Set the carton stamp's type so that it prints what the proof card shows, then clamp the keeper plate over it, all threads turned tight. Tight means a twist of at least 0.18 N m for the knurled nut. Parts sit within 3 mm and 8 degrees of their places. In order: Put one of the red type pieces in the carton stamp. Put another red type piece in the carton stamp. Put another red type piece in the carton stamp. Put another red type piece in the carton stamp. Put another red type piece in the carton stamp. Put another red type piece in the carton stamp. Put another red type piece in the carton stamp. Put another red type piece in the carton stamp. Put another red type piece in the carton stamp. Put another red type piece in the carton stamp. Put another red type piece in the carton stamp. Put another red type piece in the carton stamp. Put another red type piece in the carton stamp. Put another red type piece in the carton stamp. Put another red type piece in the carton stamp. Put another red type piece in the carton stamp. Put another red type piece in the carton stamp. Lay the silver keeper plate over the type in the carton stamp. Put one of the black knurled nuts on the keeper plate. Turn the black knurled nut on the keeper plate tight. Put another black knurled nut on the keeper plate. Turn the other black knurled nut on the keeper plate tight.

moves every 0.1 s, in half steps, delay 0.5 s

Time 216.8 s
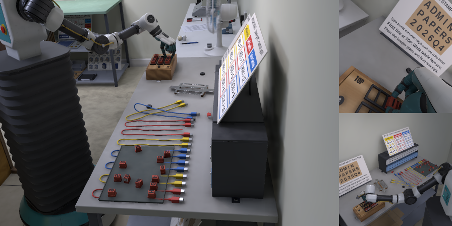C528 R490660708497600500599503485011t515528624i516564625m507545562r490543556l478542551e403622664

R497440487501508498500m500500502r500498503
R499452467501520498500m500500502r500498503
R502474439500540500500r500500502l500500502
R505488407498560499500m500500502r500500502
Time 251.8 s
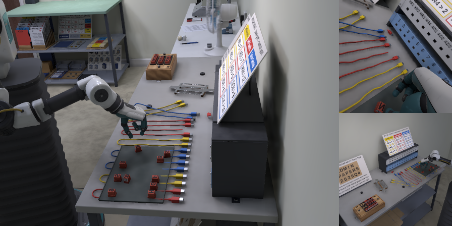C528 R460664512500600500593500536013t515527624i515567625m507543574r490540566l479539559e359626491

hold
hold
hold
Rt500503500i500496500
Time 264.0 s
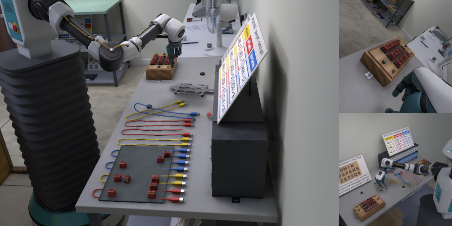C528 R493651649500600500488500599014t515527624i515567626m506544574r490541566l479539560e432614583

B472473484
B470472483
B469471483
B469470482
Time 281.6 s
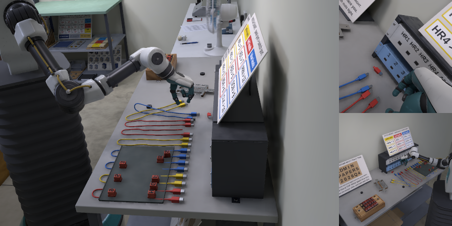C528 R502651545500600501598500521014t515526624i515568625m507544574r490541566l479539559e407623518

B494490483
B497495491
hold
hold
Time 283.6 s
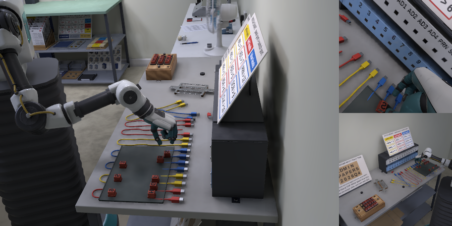C528 R486666501500600501600500504014t515526624i515567625m507544574r490541566l479539559e383629493

hold
hold
Rt500504500i500496500
hold
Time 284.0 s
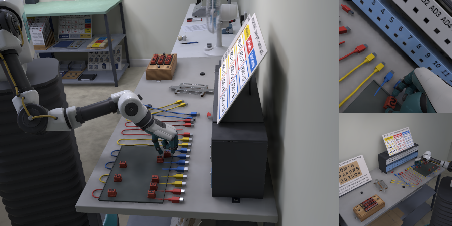C528 R486674501500600501600500504014t515526624i515567625m507544574r490541566l479539559e382632497

Rt500504500i500495500
Rt500503500i500495500
Rt500501500i501495500
Rt500502499i500497499
R499498502t500507498i501493497m500500498r500500498l500500498
Rt501509498m500500497r500500497
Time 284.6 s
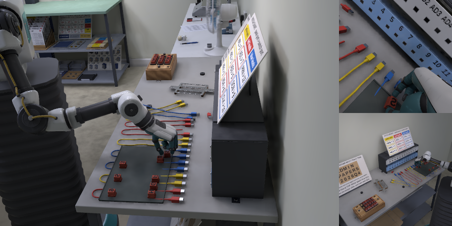C528 R486674501500600501600500504009t515530624i515564625m507544574r490541566l479539559e382632497

R497484503i501493498m500500497l501500497
R497460503m500500497r500500497
R502428507500504500500m500500497r500500497l501501498
R506398515500510500500i501492498m500500497l500500498
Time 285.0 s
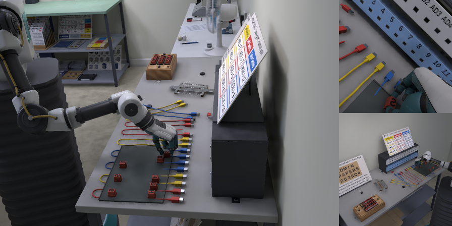C528 R486674501500600501600500504008t515530624i516562626m507544574r490541566l479539559e382632497

R515394538500526500500m500500497r500500497l500500498
R524418567500546500500
R534452594500564500500m500500497r500501497l500501498
R539478606499572502500
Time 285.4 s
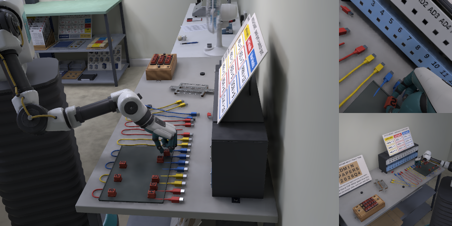C528 R486670501500600500600500504007t515531624i515562625m507544570r490540562l479540556e382630495

R539492612499574502500m500500497l500501498
R539498612499574502500m500501498r499501499
R536498603499570502500
R525496582497552500500
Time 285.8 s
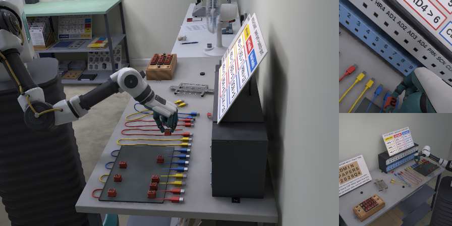C528 R489653508501600501599499486007t515531624i515561625m507544567r490540559l479540554e389632503

R514496551497532500500r500501499l500501499
R503496524498516499500
hold
R497498503500500500500
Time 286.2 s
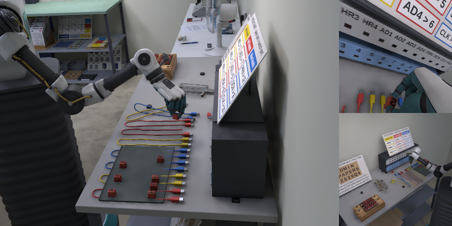C528 R497651529500600501580500440007t515531624i515561625m507545563r490541557l479541552e403633540

hold
hold
B501501504
B503505512
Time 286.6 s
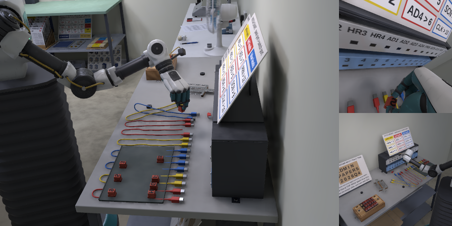C528 R501650540500600500560500420007t515531624i515561625m507545563r490543556l478542551e409627554

R499496502 B506510523
B509514535
B511518546
B513522554
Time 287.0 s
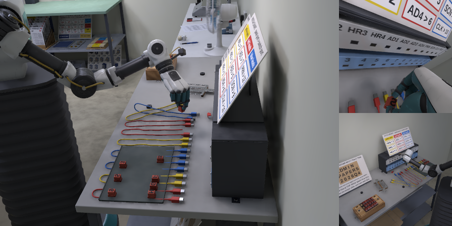C528 R501651541500600500561500420007t515531624i515561625m507545563r490543556l478542551e410627555

B515525562
B517528569
B518530573
B518531576
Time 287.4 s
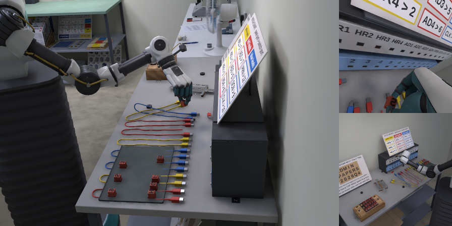C528 R506651560500600500567500426007t515531624i515561625m507545563r490543556l478542551e414626569

B518531578
B518531577
B517530575
B516529570
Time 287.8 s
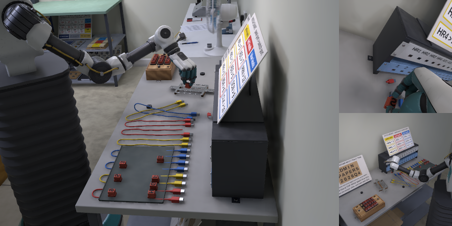C528 R511651606500600500580500440007t515531624i515561625m507545563r490543556l478542551e419626598

B516527565
B514524559
B512520551
B510516541
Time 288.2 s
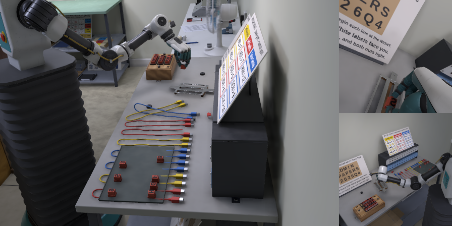C528 R505651661500600500592500461007t515531624i515561625m507545563r490543556l478542551e417627632

B507511529
B504507518
B502503508
hold
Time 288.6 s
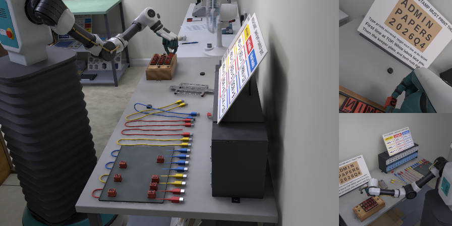C528 R490651704500600500598500479007t515531624i515561625m507545563r490543556l478542551e410627657

hold
hold
hold
hold
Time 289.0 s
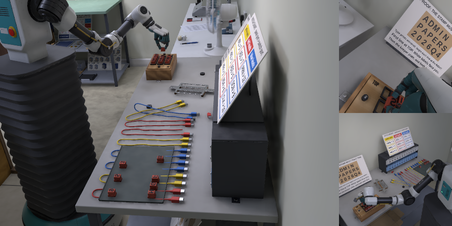C528 R481651720500600500599500487007t515531624i515561625m507545563r490543556l478542551e407627664

hold
hold
R500512494
R499530492502502501500
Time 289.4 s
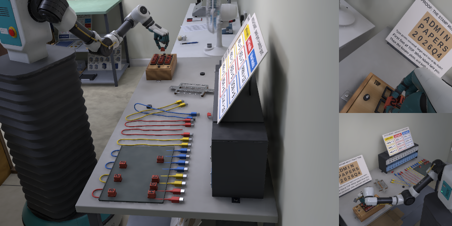C528 R482651720500600500599500487007t515531624i515561625m507545563r490543556l478542551e407627665

R498536493
R497526497
R497512500
R497502500
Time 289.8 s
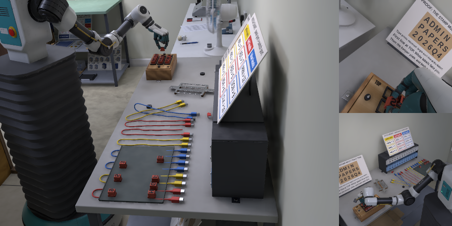C528 R481651721500600500599500487007t515531624i515561625m507545563r490543556l478542551e407627665

hold
hold
R496500499
R496504499
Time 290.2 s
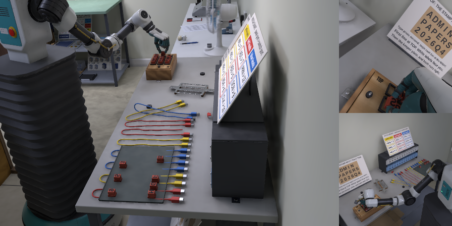C528 R482658719499600501599501486007t515531624i515561625m507545563r490543556l478542551e406628663

R497508500
R498508499
hold
R497500497
hold
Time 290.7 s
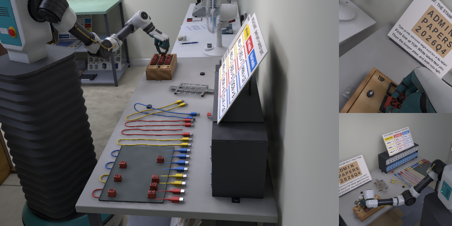C528 R481658720499600501599501486007t515531624i515561625m507545563r490543556l478542551e406629663

hold
R497496500
Rt500504499i501496499
Rt501500500i500499500
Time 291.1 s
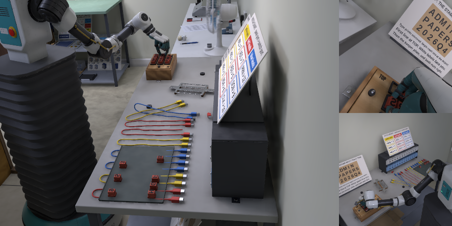C528 R482660720499600501599501486007t515531624i515561625m507545563r490543556l478542551e406629663

Rt500498500i500502500
Rt500496500i500504500
hold
Rt500498500m500500501r500500501l500500501
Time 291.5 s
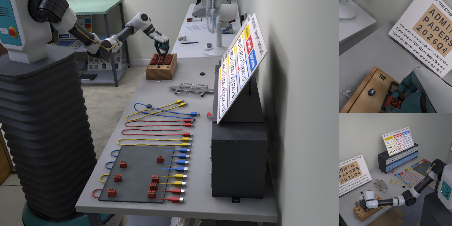C528 R481660720499600501599501486007t515531624i515562625m507545563r490543556l478542551e406629663

hold
hold
R498480499
R497450497
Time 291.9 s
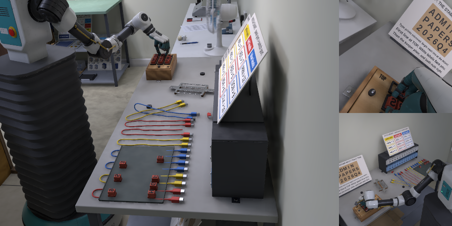C528 R481660720499600501599501486012t515528624i516565625m507545563r490543556l478542551e406629663

R499438492501492498500i500501500m500499502r500499502l500499501
R500456482503478500500m500499505r500498504l501498504
R504480461506456500500m499500506r500499504
R508492441508434499500
R510494430510420501500m500500502r500500502l501498503
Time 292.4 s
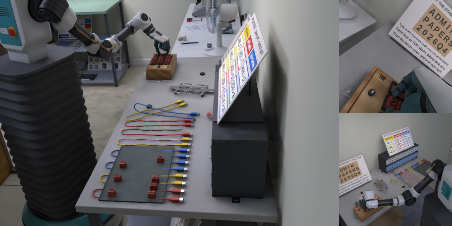C528 R481659720499600501599501486013t515527624i516566625m507545564r490542557l478542552e406629663

R508494431510418503500m500500502r500500502
R507494436509420505500m500500502r500500502l500499503
R507496438509424505500m500500502r500500502
R508496441509426508500m500500502r500500502
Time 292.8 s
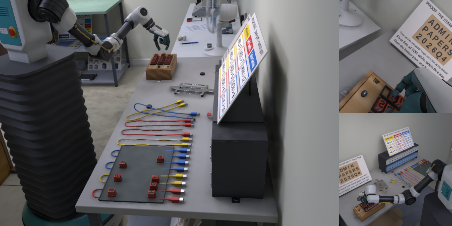C528 R482651715499600503600500507014t515527624i516567626m506545569r490541561l478540555e409634652

R506496443508426509500r500500502l500501501
R508494441507426511500
R509496440507428511500m500499501r500499501
R512496437504424511500
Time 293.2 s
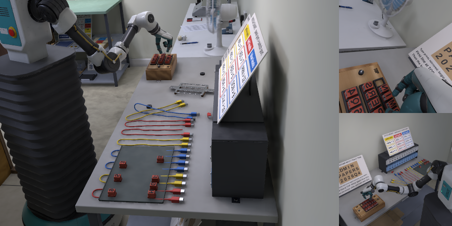C528 R484651701494600508580500559014t515527624i516567626m506544572r490541563l479538558e424635621

R512494442504428511500
R509492455504442508500
R505494473502462507500
R500496487
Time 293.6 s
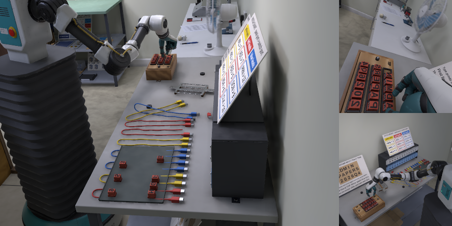C528 R485651689485599506540500592014t515527624i516567626m506544573r490541566l478539559e439619599

R498496496500494503500
hold
hold
hold
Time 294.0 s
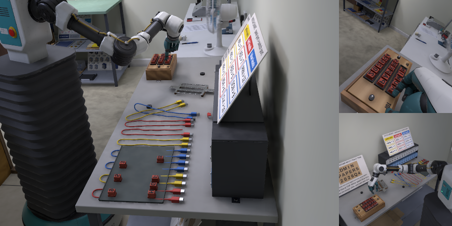C528 R487651678478597500496499600013t515527624i516567626m506543574r490540566l478539560e445611599

hold
hold
R499498502
hold
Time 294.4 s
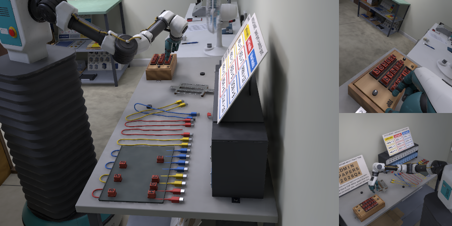C528 R487651677476597499491499600013t515527624i516567626m506543574r490540566l478539560e445611600

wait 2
Ri499501500
Rt499494502i500508502m499500507r500500502
Rt499481502i500517502m499506525r500498516l502497508
Rt500471501i501529500m498531545r498517545l500503531
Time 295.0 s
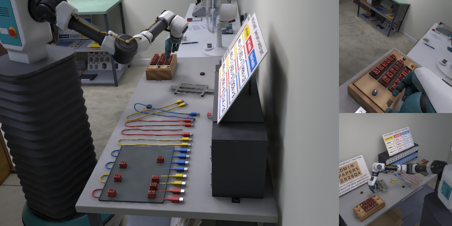C528 R488651677476597499491499600013t515527624i516567626m506543574r490540566l478539560e445612601

Rt501470497i505528497m500555541r497546552l496531547
Rt501479496i504519496m500554523r497560535l489558535
Ri502508498m499527505r500545510l493556511
Ri501505499m499514500r501521499l499534494
Rr500512498l502512495
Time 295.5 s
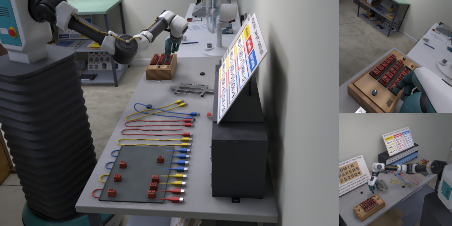C528 R488651677476597499491499600044t515509627i517587628m505550603r490539588l482537572e445612601

Rl501507496
Rt500504501i500498500m500505499r500503500l501503498
Rt501508502i501502499m500514496r499513495l498504497
Ri501490503m500514496r498513495l496504498
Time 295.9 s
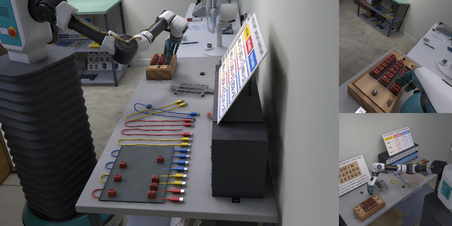C528 R488651677476597499491499600096t515489623i520604625m505600626r488598623l471595607e445612601

Ri503486503m500514495r498513494l495504498
Ri503486503m500510496r498513493l497504498
Ri503486501m500508497r499511494l498504497
Ri501486500m500506498r499508496l499504497
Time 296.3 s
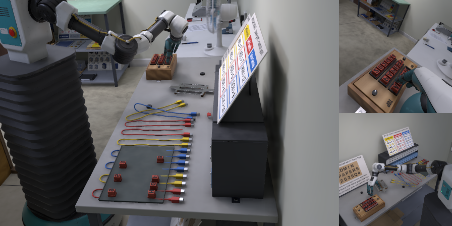C528 R488651677476597499491499600096t516492624i521600626m504612624r487609621l472602603e445612601

Ri500486500m500505499r500505497
Ri499486499m500504499r500503498l499504497
Ri498486498m500503499
Ri498486497m500502499l498504497
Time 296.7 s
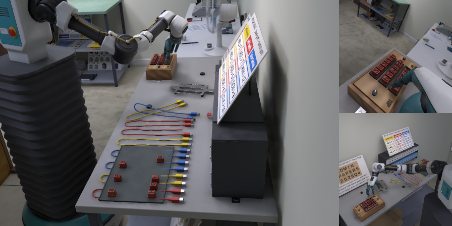C528 R488651677476597499491499600095t516496625i524585629m504627619r485626613l468606601e445612601

Ri498487496
Ri499489496l499504497
Ri499492497l499504497
Ri499493497l499504497 B501499498
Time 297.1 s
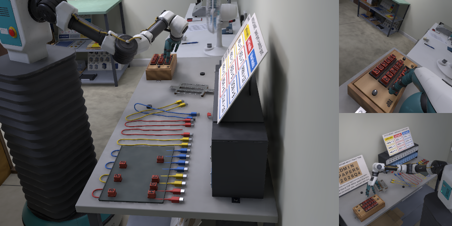C528 R488651677476597499491499600089t516496625i524566629m504633618r485632609l467607600e445612601

Ri499495497l499504497 B503494487
Rl499504497 B507486470
Ri500498498l499503497 B510479454
R504500498500502500500i500497498l499503497 B512474444
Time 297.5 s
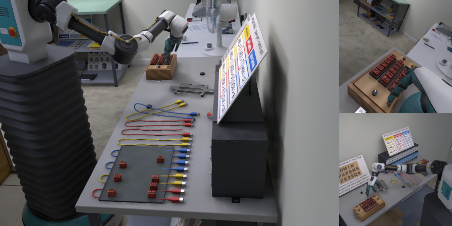C528 R488651677476597499491499600080t516496625i522549624m504635617r485633609l466611598e445612601

Ri500497497l499503496 B513472440
Ri499497497l498504496 B513474445
Rl498505494 B510479455
Ri500497497l498505495 B506487471
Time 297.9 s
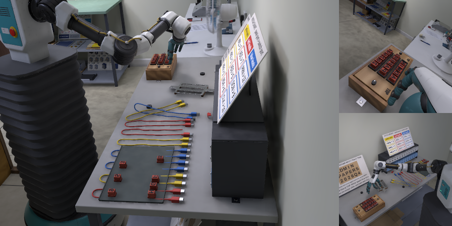C528 R494650668476597500497499600078t516496625i521544621m504635617r485633609l465615594e447612596

Ri500497497
Ri500498497
Ri500498497
Ri500498497l500500499
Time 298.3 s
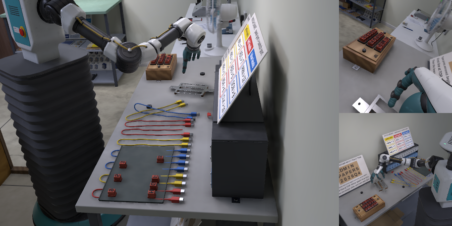C528 R511651639476597504515499599076t516496625i520540617m504635617r485633609l463620589e451611576

Ri500498497
R503500497i499498497l500500499
Ri499498497
Ri500498497
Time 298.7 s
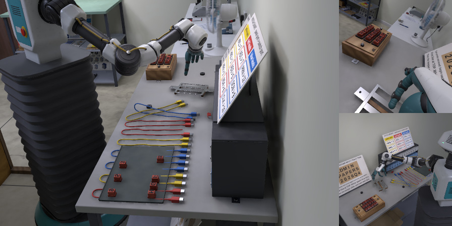C528 R512650633477597505518499598075t516496625i520537613m504635617r485633609l462624585e451611569

Ri500498497l500500501
Ri500499497
Ri500499497
R497506500i500499497
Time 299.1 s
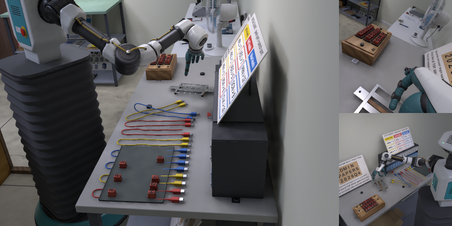C528 R513651633477597505518499598073t516496625i519534609m504635617r485633609l462623584e451611570

R497530500i500499497
R498560499i500499497
R500592500i500499497
R500602500i500499496
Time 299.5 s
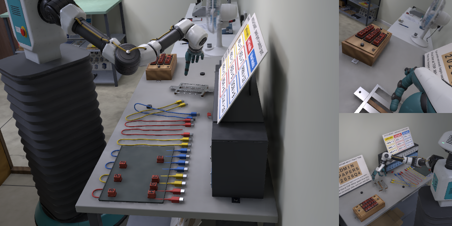C528 R512651633477597505518499598072t516496625i519532605m504635617r485633609l462623585e451611570

R497584500498498499500i500499496
R497554500i500500496
R497530500i500500496
R497518500i500500496
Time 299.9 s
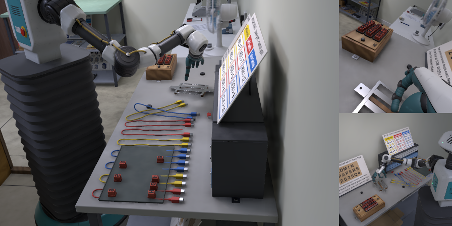C528 R513662633477597505518499598072t516496625i519530601m504635617r485633609l462623585e449616573

R497508500i500500496
Ri500500496
Ri500500496
Ri500500496
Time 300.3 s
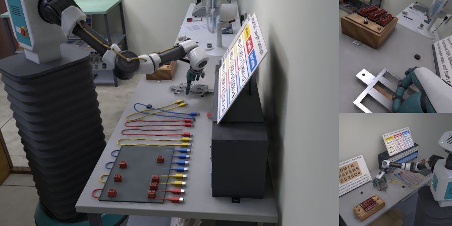C528 R513676633477597504517500598071t516496625i519530595m504635617r485633609l462623585e448621579

Ri500500496
Ri500500496
Ri500500496
R498494499i500501496
Ri500501497
